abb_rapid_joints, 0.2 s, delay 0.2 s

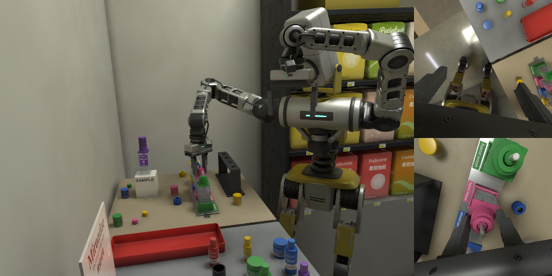R joints 26 111 -41 126 -82 69 130, 278 -419 955, 0 0 -100, 96 -29 0, 42. L joints 138 6 -106 70 138 -98 61, 404 -10 1237, 0 0 -100, 0 -100 0, 110. Torso joints 421. Base. Camera 1290 244 1395, -83 -51 -24, -51 86 -5
T_ROB_R: MoveAbsJ [26.3,110.8,-40.9,126.1,-82.0,69.1,129.9], vmax, fine, tool0;
T_ROB_R: g_MoveTo 41.9;
T_ROB_L: MoveAbsJ [137.7,5.5,-106.2,70.2,137.7,-97.9,61.1], vmax, fine, tool0;
T_ROB_L: g_MoveTo 110.0;
Set_torso [420.8];
Set_base [0.0,0.0,0.0];

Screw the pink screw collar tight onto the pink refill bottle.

T_ROB_R: MoveAbsJ [28.0,110.4,-42.2,126.3,-82.6,69.5,79.3], vmax, fine, tool0;
